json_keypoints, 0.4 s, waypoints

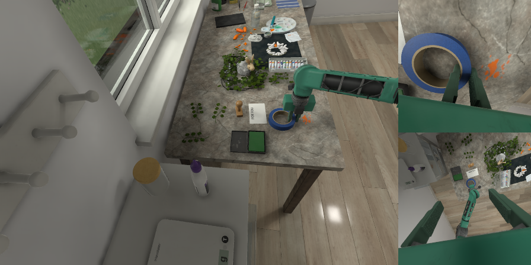R 608 8 1431, 0 0 -100, 0 -100 0, 104. L 411 -30 754, 0 0 -100, -100 0 0, 19. Base. Camera 623 617 1522, 21 -57 -79, -98 -16 -14
{"right": {"points": [608.4, 7.9, 1550.6, 608.4, 69.9, 1430.6, 608.4, -54.1, 1430.6]}, "left": {"points": [411.7, -29.9, 873.6, 391.8, -29.7, 753.7, 430.9, -29.8, 753.6]}, "base": [0.0, 0.0, 0.000]}

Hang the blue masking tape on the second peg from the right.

{"left": {"points": [411.6, 6.3, 1007.6, 431.0, 9.4, 888.3, 459.8, 10.3, 896.8]}}
